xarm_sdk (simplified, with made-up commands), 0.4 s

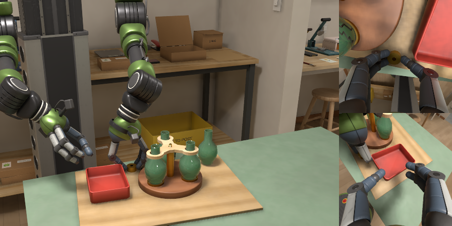R 509 -125 96, 68 40 -61, 66 -71 26, 44, tips 0 -31 146, 12 30 147, -12 30 146. L 513 13 26, 2 10 -99, -19 -98 -11, 22, tips 0 19 144, 12 -20 146, -12 -21 146. Base. Camera 1417 -418 561, -79 49 -35, 53 85 1
right.set_servo_cartesian([509.3, -124.8, 96.2, 157.0, -48.1, 60.3])
right.set_gripper_position(299)
right.move_thumb(0.0, -31.5, 145.6)
right.move_index(11.5, 30.0, 146.6)
right.move_middle(-11.5, 30.0, 146.5)
left.set_servo_cartesian([512.8, 12.9, 25.8, -173.9, -0.1, -10.9])
left.set_gripper_position(152)
left.move_thumb(0.0, 18.9, 144.4)
left.move_index(11.5, -20.3, 146.3)
left.move_middle(-11.5, -21.0, 146.4)
base.move(0.0, 0.0, 0.0)

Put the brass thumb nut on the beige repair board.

right.set_servo_cartesian([509.8, -124.9, 95.8, 157.1, -48.1, 60.2])
right.set_gripper_position(301)
right.move_thumb(0.0, -31.9, 145.5)
right.move_index(11.5, 30.2, 146.5)
right.move_middle(-11.5, 30.1, 146.4)
left.set_servo_cartesian([512.7, 12.8, 24.0, -173.8, 0.0, -10.8])
left.set_gripper_position(298)
left.move_thumb(0.0, 33.3, 145.5)
left.move_index(11.5, -28.8, 146.1)
left.move_middle(-11.5, -29.4, 146.2)
base.move(0.0, -0.1, 0.0)
